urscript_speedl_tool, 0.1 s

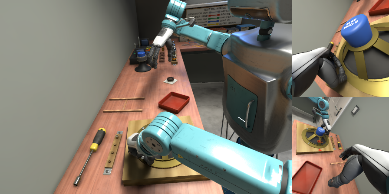R 49 247 674, 0 100 0, -77 0 -64, 81, tips 15 -1 124, 21 94 126, 4 95 126. L -52 434 320, 0 100 0, 72 0 -69, 1, tips 19 -35 105, 19 -58 108, 7 -44 76. Base. Camera 1310, -5 53 85, 100 10 0

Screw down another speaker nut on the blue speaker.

speedl(in_tool([0.000, 0.000, 0.000, 0.00, 0.00, 0.00]), a=5) # right
rq_move(40) # right
set_thumb([0.000, 0.000, 0.000]) # right
set_index([0.000, 0.000, 0.000]) # right
set_middle([0.000, 0.000, 0.000]) # right
speedl(in_tool([0.000, 0.000, 0.000, 0.00, 0.00, 0.00]), a=5) # left
rq_move(255) # left
set_thumb([-0.011, 0.003, -0.001]) # left
set_index([0.000, 0.000, 0.000]) # left
set_middle([0.000, 0.000, 0.000]) # left
set_base([0.000, 0.000, 0.00])
